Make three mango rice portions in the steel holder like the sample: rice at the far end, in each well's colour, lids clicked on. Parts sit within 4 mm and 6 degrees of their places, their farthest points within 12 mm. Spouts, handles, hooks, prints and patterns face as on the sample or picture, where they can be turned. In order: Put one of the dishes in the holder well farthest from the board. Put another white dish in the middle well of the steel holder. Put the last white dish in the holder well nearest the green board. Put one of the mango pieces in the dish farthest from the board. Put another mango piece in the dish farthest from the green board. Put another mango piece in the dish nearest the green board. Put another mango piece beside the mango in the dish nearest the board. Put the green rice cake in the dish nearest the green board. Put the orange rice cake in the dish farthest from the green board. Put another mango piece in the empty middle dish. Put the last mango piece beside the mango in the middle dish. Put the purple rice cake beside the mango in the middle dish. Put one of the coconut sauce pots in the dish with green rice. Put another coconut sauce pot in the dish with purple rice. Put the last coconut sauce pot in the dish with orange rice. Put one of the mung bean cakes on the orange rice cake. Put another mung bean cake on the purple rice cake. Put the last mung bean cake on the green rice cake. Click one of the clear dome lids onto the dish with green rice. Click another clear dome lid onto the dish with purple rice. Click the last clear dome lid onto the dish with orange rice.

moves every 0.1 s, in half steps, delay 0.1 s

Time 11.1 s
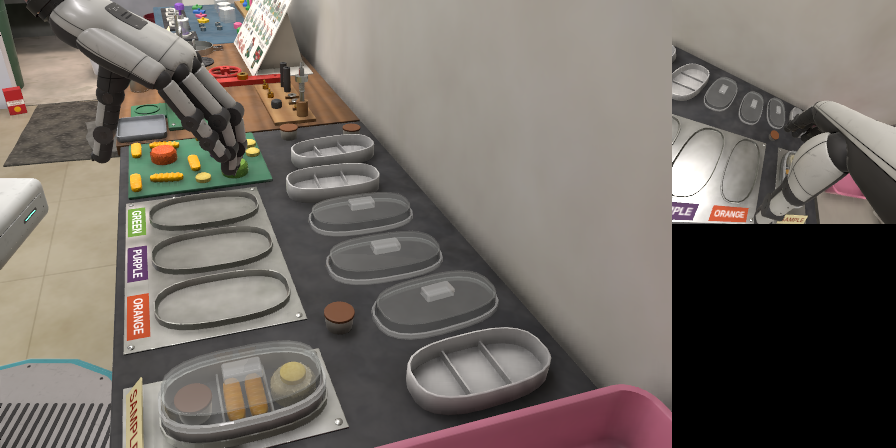C532 R447573415499600500600501501136t521485675i530648677m506649678r482650673l460647646e320489449

hold
B504496500
B512486500
B523475500
R504502494 B530468500
B530467500
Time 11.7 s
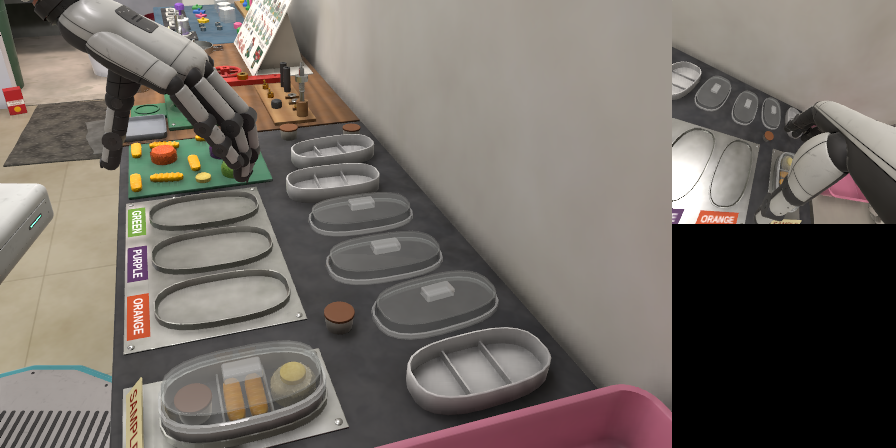C532 R456573406500600500600500501136t521484675i530648677m506649678r482650673l460647646e329489440

B524473501
B514485501
hold
hold
hold
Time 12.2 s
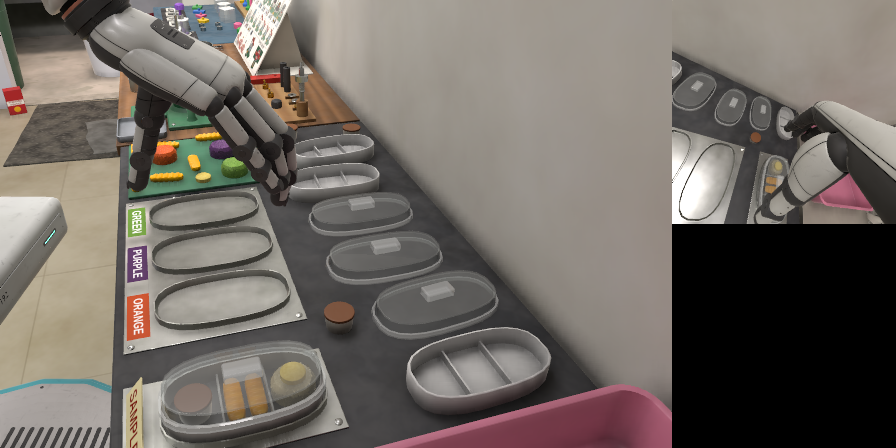C532 R463573399499600501600501501136t521484675i530648677m506649678r482650673l460647646e337489432

hold
hold
hold
hold
R500502500
R500512500e500512500
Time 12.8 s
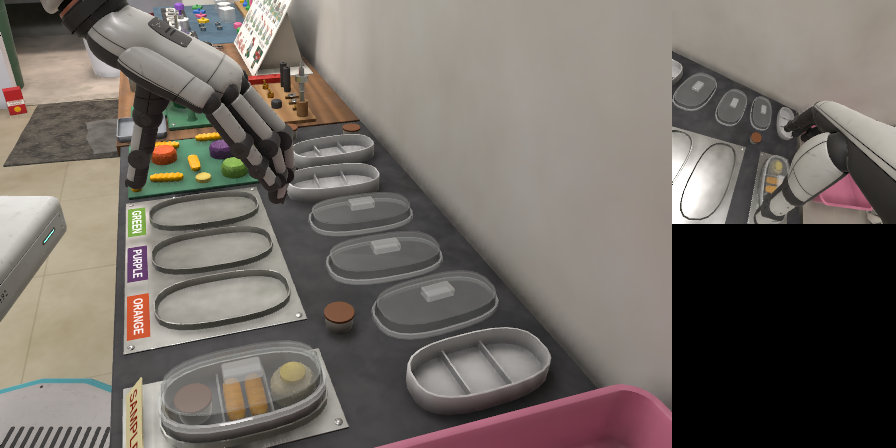C532 R463573399499600500600501501136t521484675i530648677m506649678r482650673l460647646e336489432

R498526501e500528500
R497538499e500538500
R499546498e502540499
R500546500e502540499
R500542500e500540500
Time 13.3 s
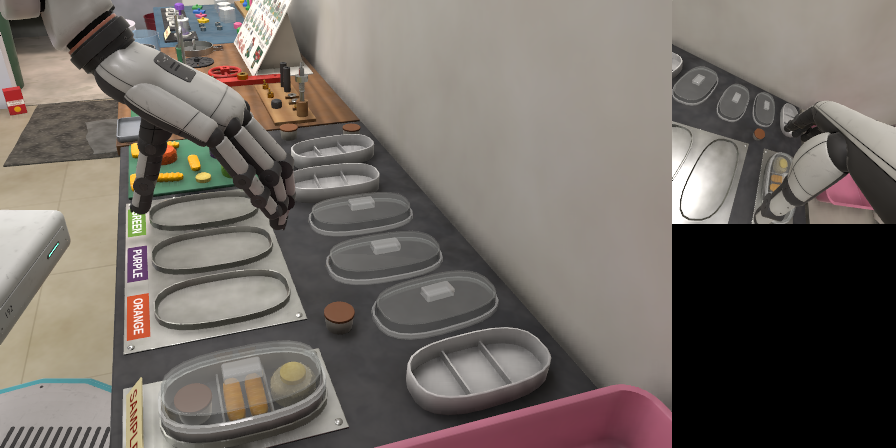C532 R463583399499600500600501501136t521484675i530648677m506649678r482650673l460647646e336496432

R500538500e500540500
R500538500e500540500
R498540501e500540500
R497536499e498540501
R499536498e500540500
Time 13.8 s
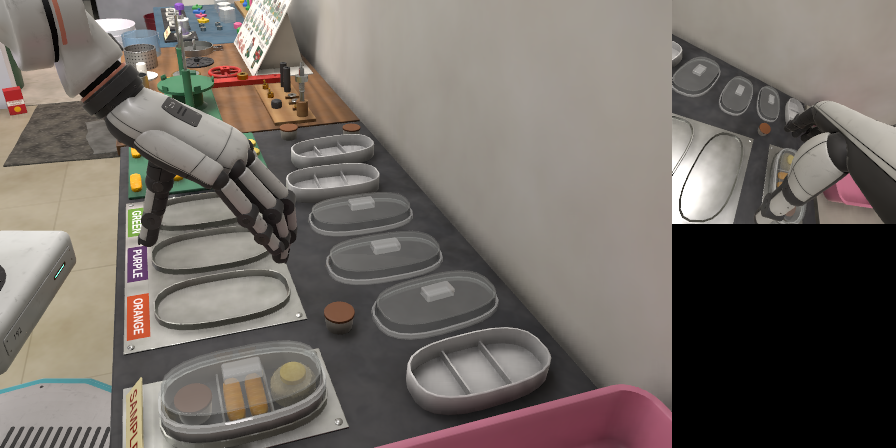C532 R463594399499600500600501501136t521484675i530648677m506649678r482650673l460647646e336507432

R500538500e500540500
R500540500e500540500
R498538501e500540500
R498532501e498540501
R500520500e498536501
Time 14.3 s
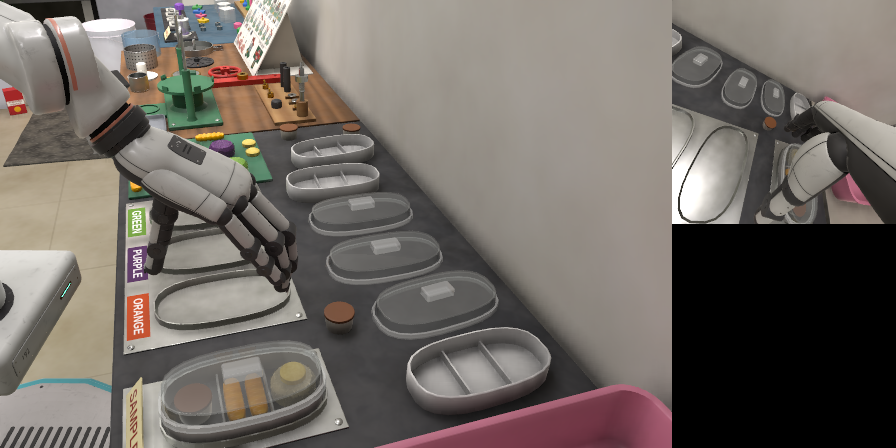C532 R463606399499600500600501501136t521484675i530648677m506649678r482650673l460647646e336521432

hold
R499500498
hold
hold
hold
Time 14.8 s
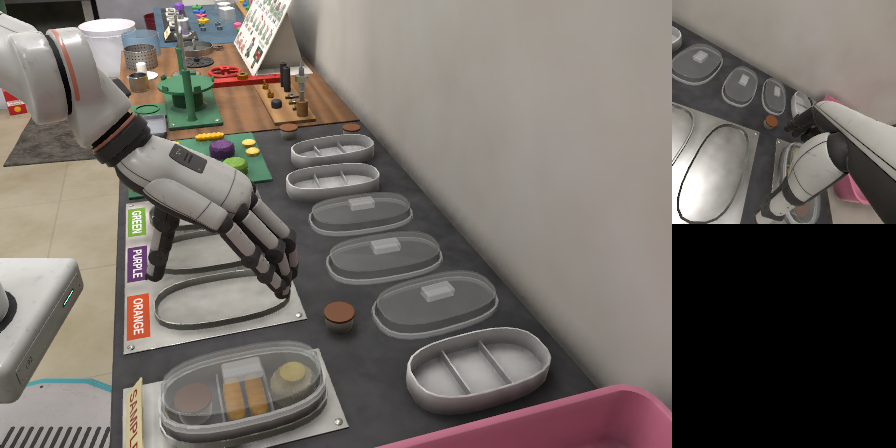C532 R463607399499600500600501501136t521484675i530648677m506649678r482650673l460647646e336523432

hold
Ri498500500m500488500r500497501
Ri496500500m500457491r500465500l501486506
Ri493500499m501425462r501423476l505444506
Ri494500499m503430441r503418439l510413476
Rm506460441r503446429l508429440
Rm503488471r503483452l504466438
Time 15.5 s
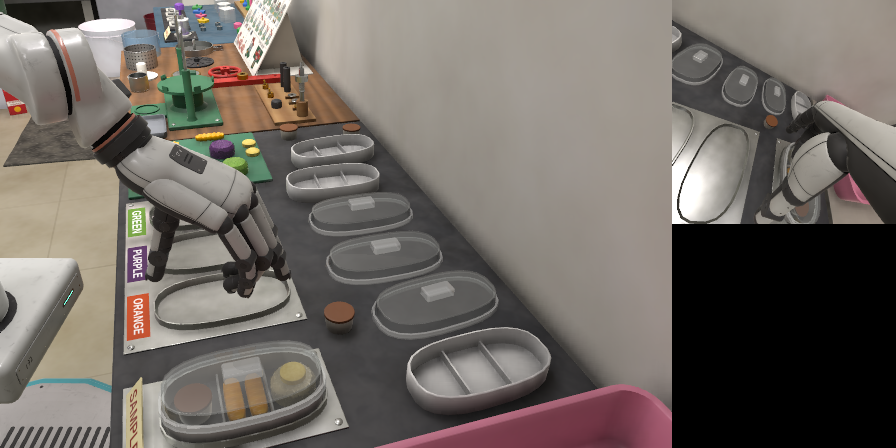C532 R463607399499600500600501501105t521484675i523648676m506574642r483573647l465588650e336523432

Rm500498487r501498482l501497463
Rm500500494r501500495l501500491
Rr500501494l501501495
Rr500501495
Rr500500497l500500498
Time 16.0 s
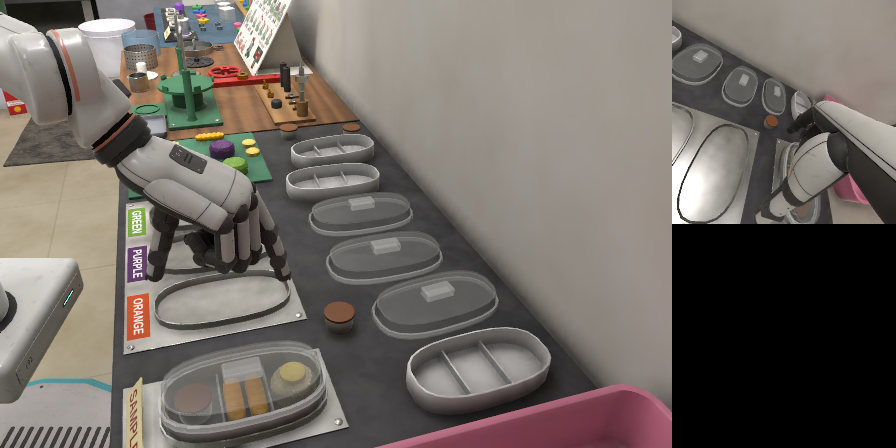C532 R463607399499600500600501501100t521484675i522648676m509562606r486556597l470555588e336523432

Rr500500499l500500499
R503500501t500503501i499490502
R523504497500498500500t500508501i499484502
R550506490500494500500t500511501i500482501
R579510486500490500500t500511500i500487500
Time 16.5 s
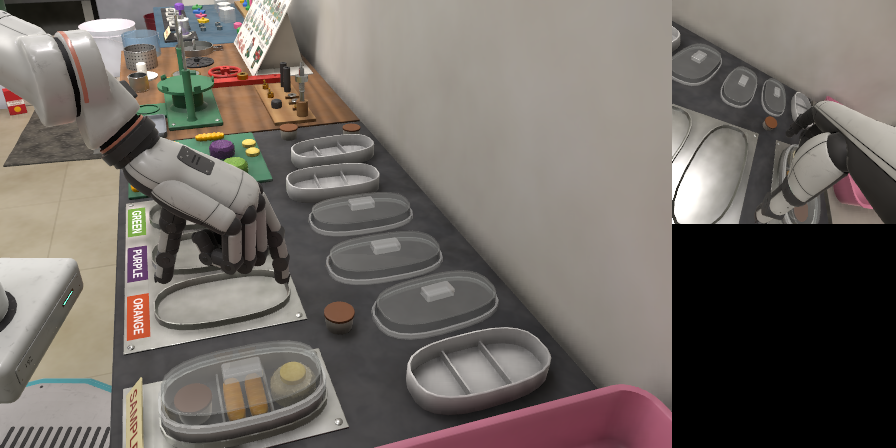C532 R466608399499600500600501502087t522490677i521635678m509562605r486557594l470555585e338523431

R599514482500488500500t500512500i500488500
R607516481499488498500t500513500i500493500
R607514481500488496500t500513500i500494500
R606512484500488496500t500505500i500494500
R606514484500488496500t500519500i501478499m500500497r500501497l501501497
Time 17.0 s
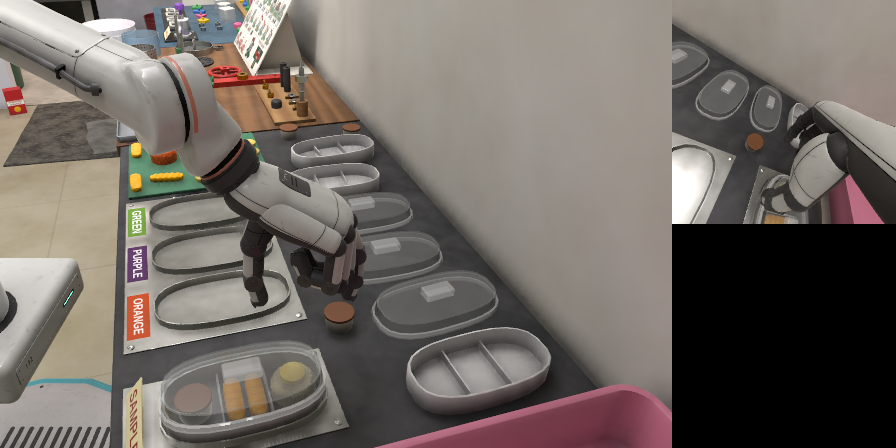C532 R494612394498600500599502514060t522509676i521620678m509562605r486557594l470555584e365525421

R610514482500488496500t500503500i500500501m499500500r500501500l501500500
R607514481500490496500t500501500i500506500m500500501l500500501
R607512481500488496500
R605512482500488496500
R593514485500490496500
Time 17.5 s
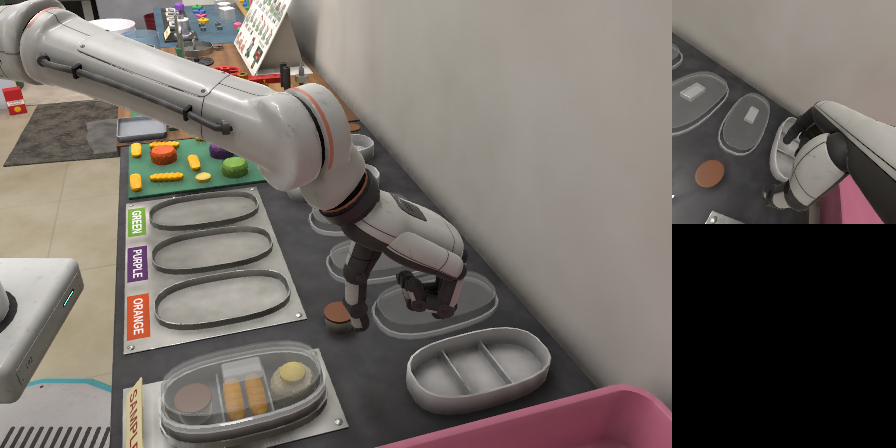C532 R524616389498600500597502526055t521514677i522619678m509562605r486557594l470556585e394538411

R583516487500492496500
R573518487498492496500
R561524490498492496500
R543524493500494496500
R520512496
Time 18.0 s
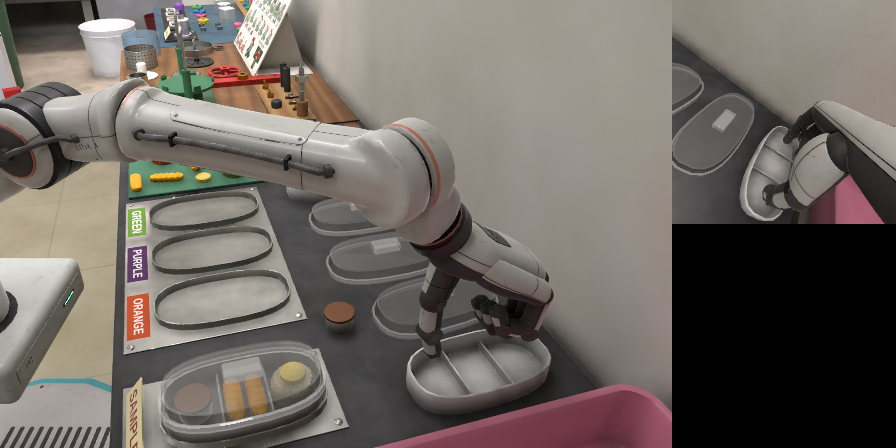C532 R544622385498600500594502533056t521514677i522619678m509562606r486557594l469556585e416562403

hold
R498494501
hold
R500502500
R503514497
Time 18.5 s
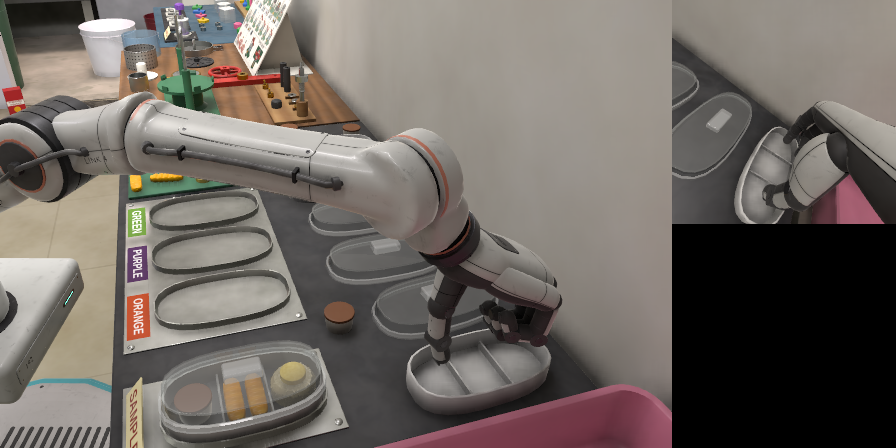C532 R546623385500600500594500534056t521514677i522619678m509562606r486557594l469556585e419566403

R502524495
R501528497
R498520501499500498500
R498510501
hold
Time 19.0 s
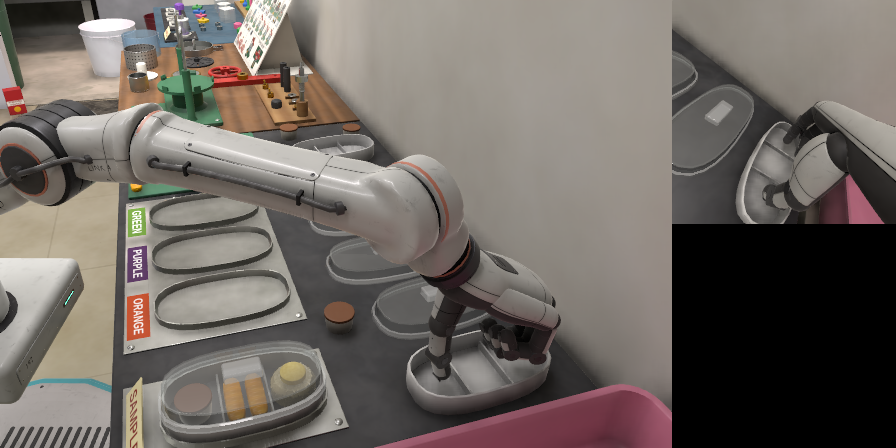C532 R546630384500600500594500534056t521514677i522619678m509562606r486557594l469556585e419567402

hold
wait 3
R496496502
R494496502
R496496502
hold
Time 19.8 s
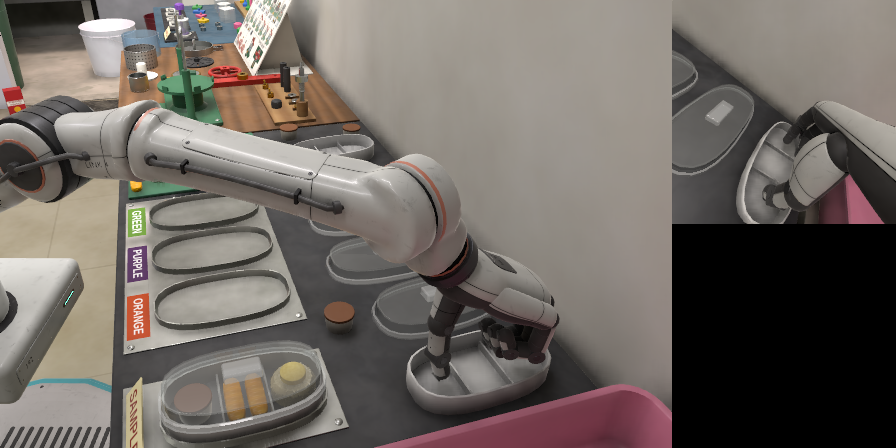C532 R546629384500600500594500534056t521514677i522619678m509562606r486557594l469556585e418566402

hold
hold
R498502501
R498506501
R498510501
R498510501
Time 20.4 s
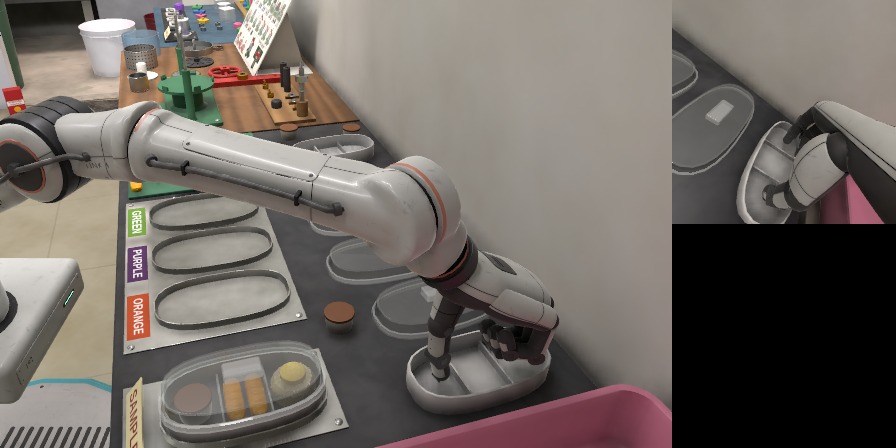C532 R546630384500600500594500534056t521514677i522619678m509562606r486557594l469556585e418566402

R498510501
R498508501
R498508501
R498508501
R498498501
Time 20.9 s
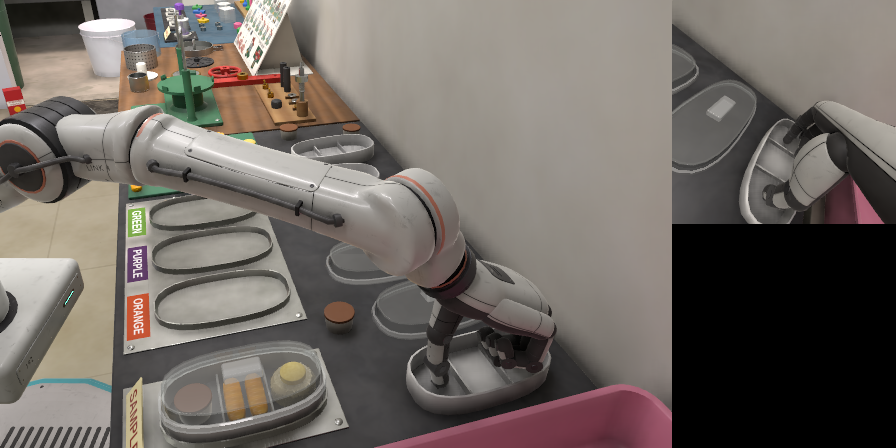C532 R546633384500600500594500534056t521514677i522619678m509562606r486557594l469556585e418566402

hold
hold
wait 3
Rt500503500i500497500
R500498500t500509500i500491500
Rt500512500i500488500
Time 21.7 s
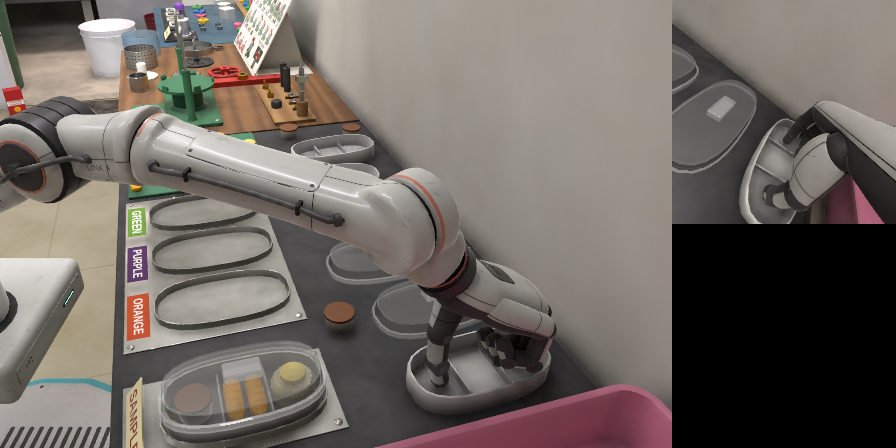C532 R546633384500600500594500534051t521516677i522616678m509562606r486557594l469556585e419566402

Rt500511500i500488500
R498498501t500510500i500489500
Rt500509500i500501500
Rt500499500i500498500m500500499r500500499l501500499
Rt501502499i501494499m500500496r500500496l501500497
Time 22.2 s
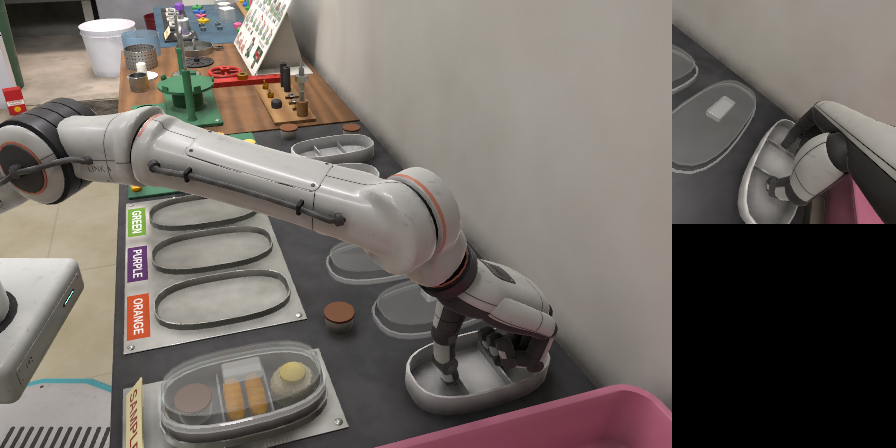C532 R546633384500600500594500534036t521528677i521607678m509562605r486557594l469556585e419566402

Rt501503499i501489499m500499495l501501496
Rt501506499i501492499m500500495r500500496l501501496
R497496499t500511499i501490499m500500495r500500496l501501496
R497484499m500500496r500500496
R498472501m500500496r500501496l500501497
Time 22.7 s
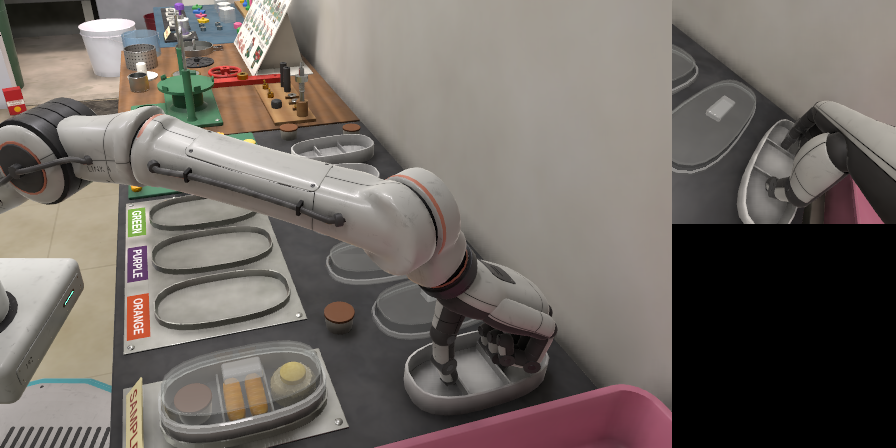C532 R546633384500600500594500534035t522526677i522604678m509562598r486557588l470557579e419566402

R498456501m500500496r499501496l500501497
R493450503
R471444512500502500500i501489498m500500496r499501496l500501497
R447446523
R430458530m500501497r500501497l500501497
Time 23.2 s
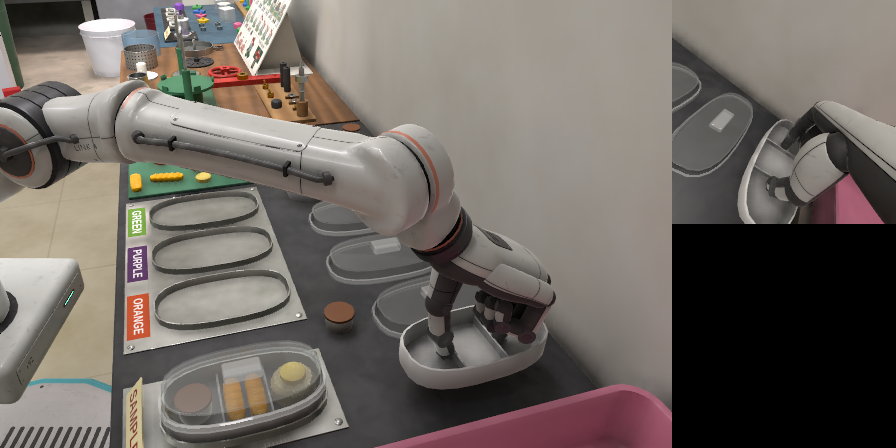C532 R540619387501600500594499533035t521526677i522604678m509562592r486558582l469559574e412556405

R422484531m500502498r500502498
R417498535
R408498539501502502500
R400498542
R398498541
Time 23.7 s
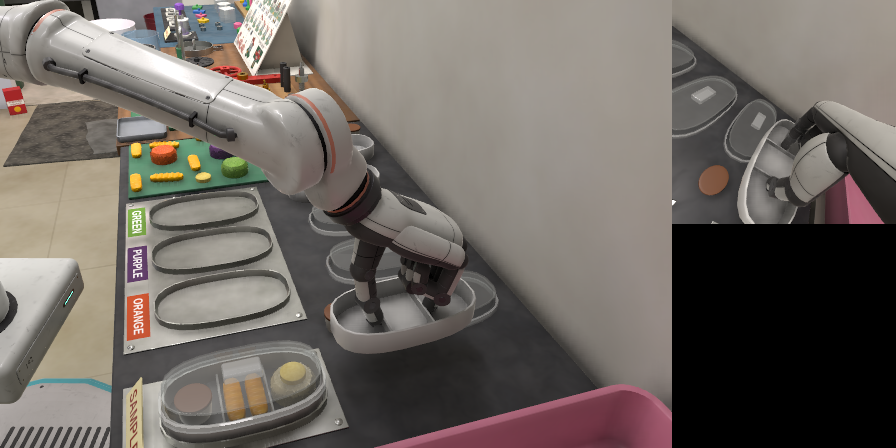C532 R520617395502600500595498532036t521526677i522603678m509564590r486560580l469559572e394538412

R398500541
R398500541500500504500
R396500542500502504500
R396500542
R399500543
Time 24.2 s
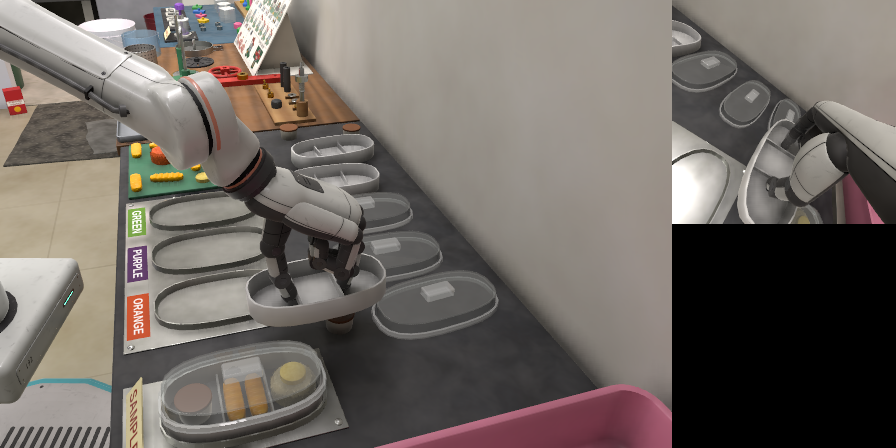C532 R491617407502600500595499530036t521526677i522603678m509564590r486560580l469559572e368525421

R400502542502500504500
R402510539
R403526539
R415538536502502504500
R440542523
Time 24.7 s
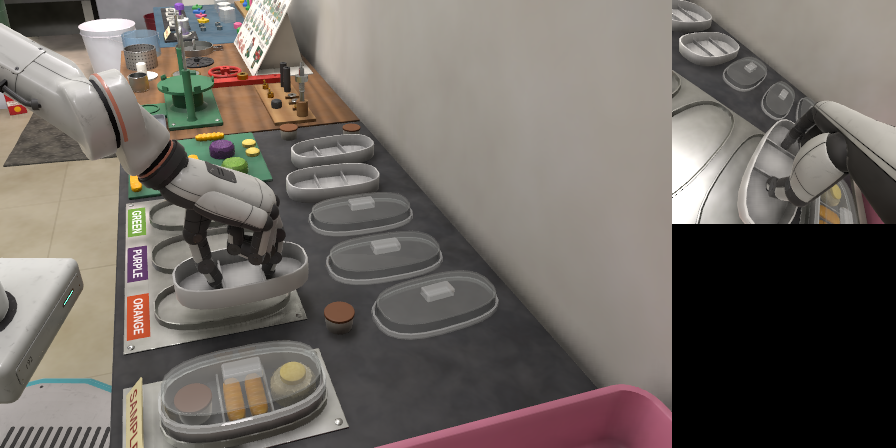C532 R462622419501600500596499529036t521526677i522603678m509564590r486560580l469559572e337523431

R464534513
R487518505
R498504501
hold
Rt502511498m500500499r499501499
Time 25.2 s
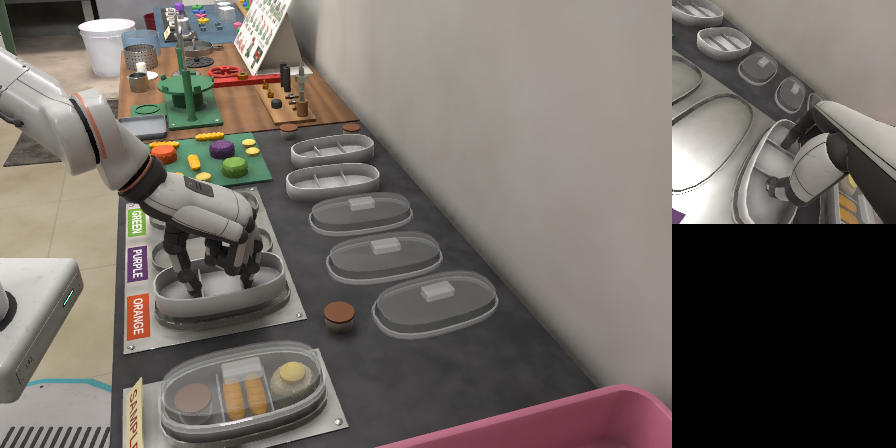C532 R458627421500600500596500529036t521526677i522603678m509564590r486560580l469559572e335523431

hold
hold
R502500499
hold
hold
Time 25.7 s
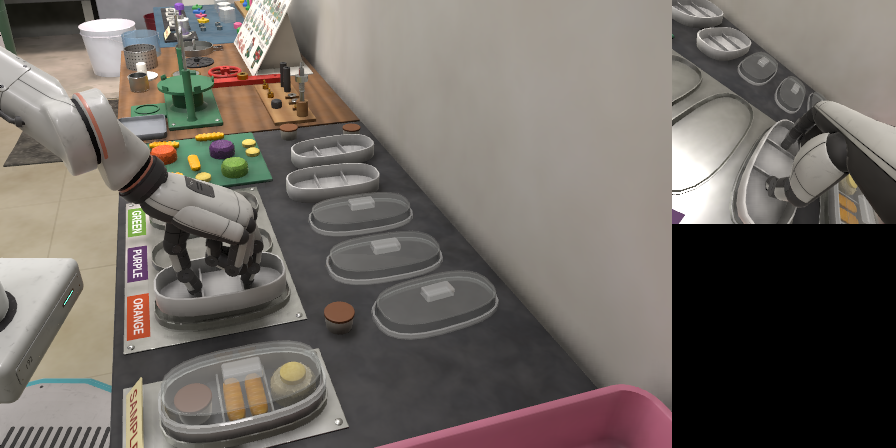C532 R458627421500600500596500529036t522526676i522603678m509564589r485561579l469559572e335523431

R499500498
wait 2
R497504499500498500500
R497510499500496500500t500510499
R499514498
R499516498t500509499i500492499
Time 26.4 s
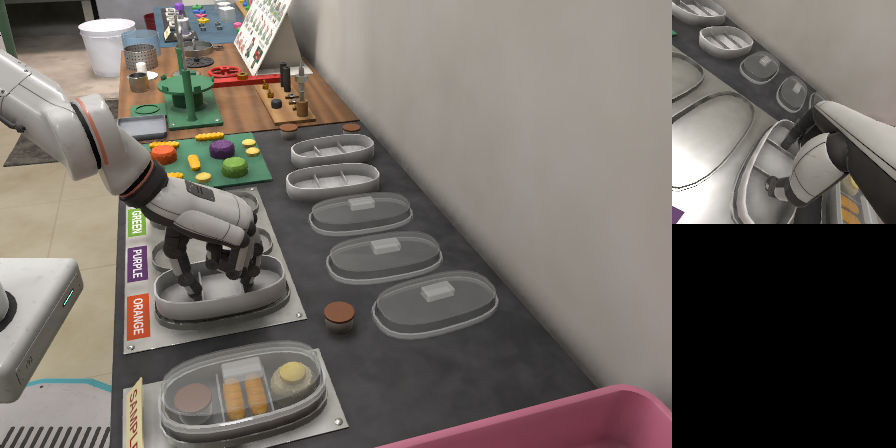C532 R458629421500600500595500531036t522526677i522603678m509564589r485561579l469559572e336523431

R498514501t500504500i500497500
R498508501t501500500i500501500
R500504500t500499500
Rt500498500i500501500
Rt500498500i500502500
Rt500496500i500505500m500500501r500500501l500500501
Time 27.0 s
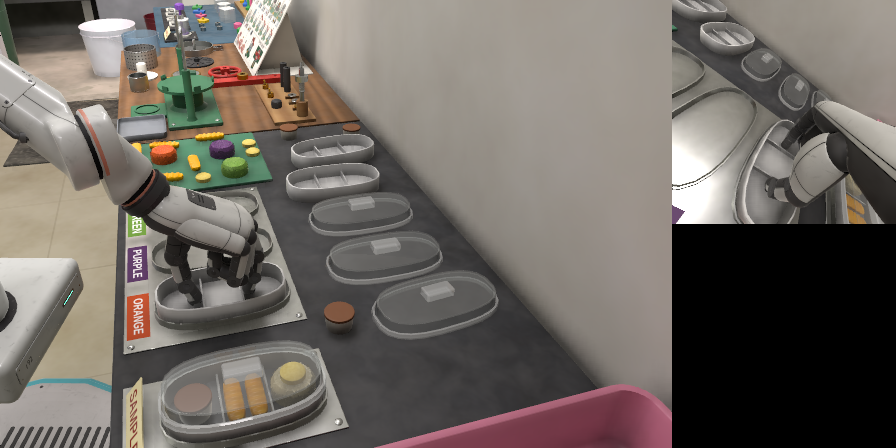C532 R458632421500600500595500531039t522524677i521605678m509564589r485561579l469559572e338523430

Rt499493500i500509500m500499507r501496504l500499502
Rt499493500i500506500m500497510r500497509l501497507
Rt499494500m500498511r500498507l501498505
Rm500500508l501498507
R499498498m500501506r500500503l501499506
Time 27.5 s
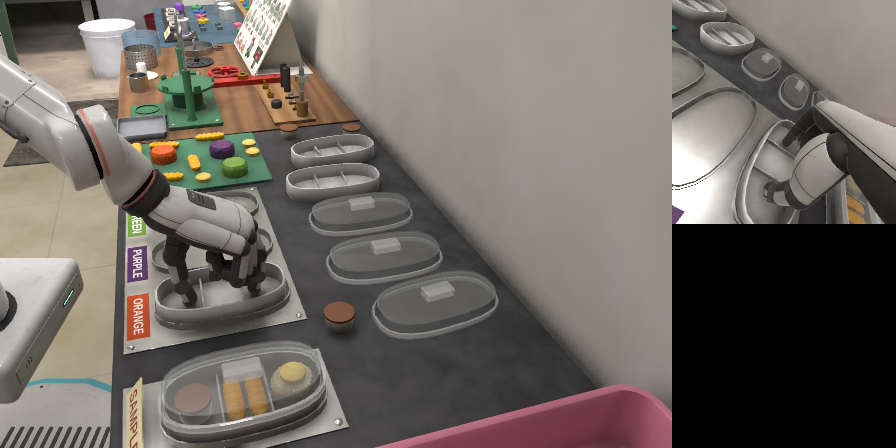C532 R458632421500600500595500531049t522516677i521613678m509561600r486557587l469557578e338523430

R499490498t499500500r500500503
R499478498t500502500m500500502r500500503
R500466500t500504500r500500503l501500501
R499458503t500502500i500502500r500500503
R512460528
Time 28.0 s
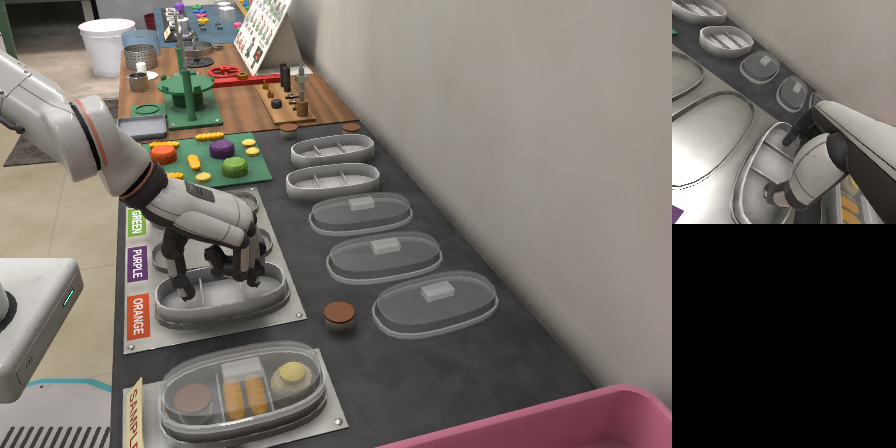C532 R458627420500600500595500531049t521517677i521613678m509562605r486557591l470556584e336523431

R527468560
R538480584
R542490595
R542498600500502500500
R543500601
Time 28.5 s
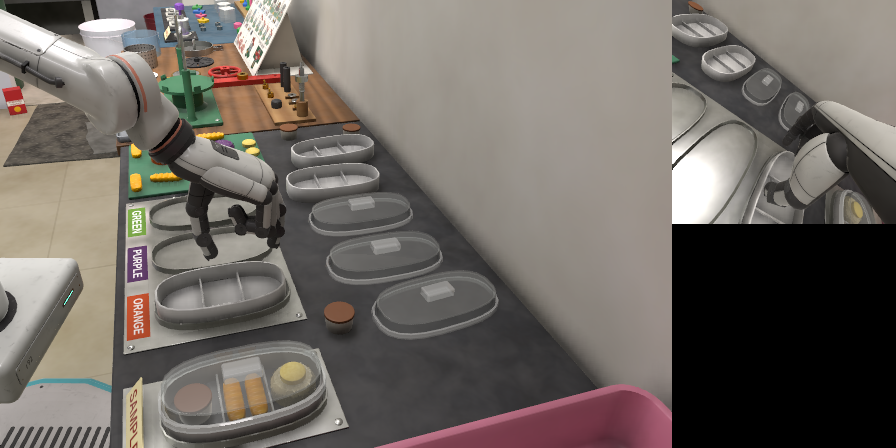C532 R465620437499600499595501531049t521518677i521615678m509562605r486557593l470556584e338523429

R542500600
R544500599503500497500
R544500599503502497500
R542500600
R542500600
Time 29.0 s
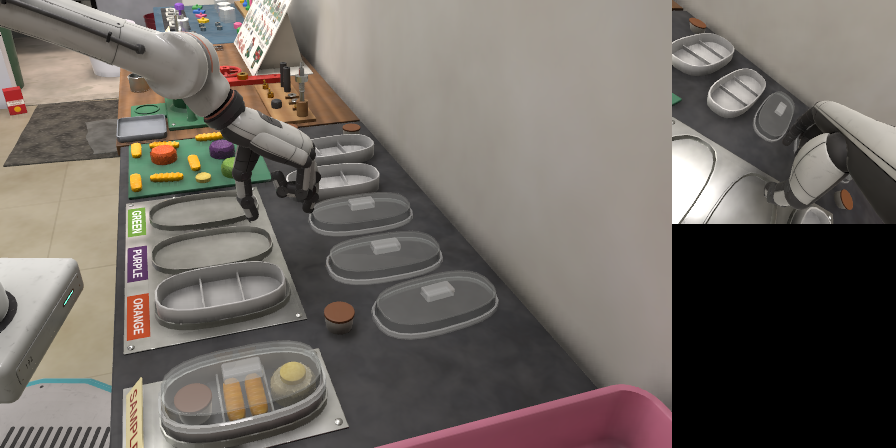C532 R478620464499600499596501529049t521518677i521615678m509562605r486557593l470556584e352523429

R544500599
R544500599504502498500
R541500598
R540502596
R542506595
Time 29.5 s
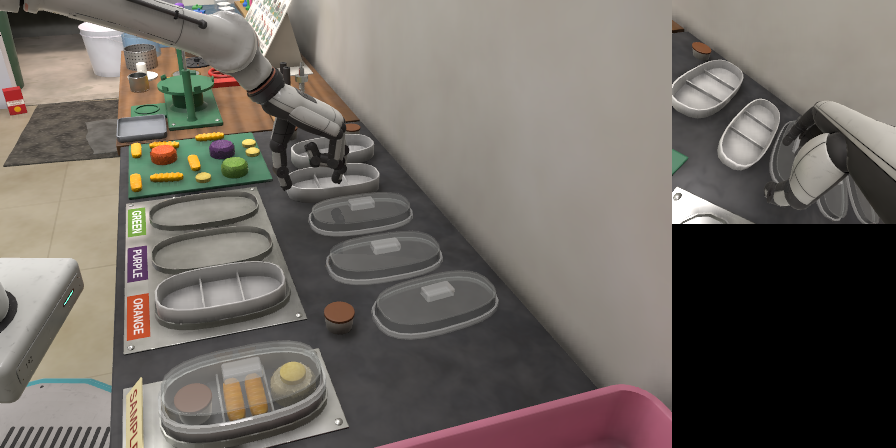C532 R491621495499600499596501528049t521518677i521615678m509562605r486557593l470556584e372527440

R534514577501502497500
R525518555
R512514529
hold
hold
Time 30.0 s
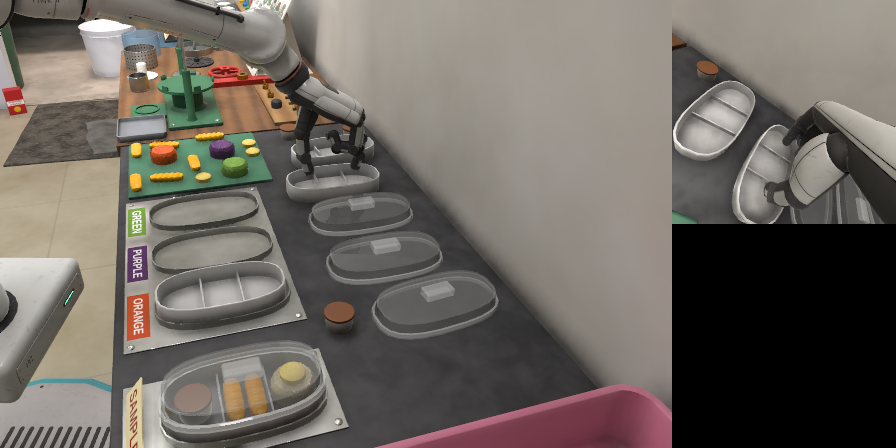C532 R498624510500600499596501527049t521518677i521615678m509562605r486557593l470556584e381532447

R498498496
hold
R499508498
R499518498
R499530498
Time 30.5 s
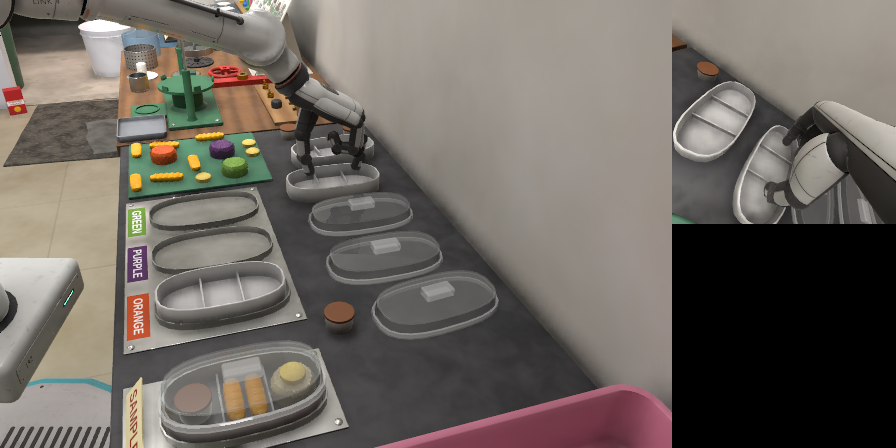C532 R498625511500600500596500527049t521518677i521615678m509562605r486557593l470556584e381532447

R499536498t500502500i500498500
R498528496t500507500i500493500
R498512496t500512500i500488500
Rt500511500i500488500
Rt500501500i500498500
